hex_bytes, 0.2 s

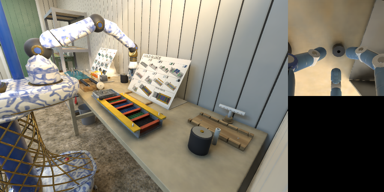R -76 295 1079, 3 100 -7, 32 -7 -95, 37, tips 0 -26 147, 23 13 147, -23 13 147. Base. Camera 348, 2 38 93, 100 -4 0

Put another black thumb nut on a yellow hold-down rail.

800800800800800800BE1800800800800800800800800800800800800
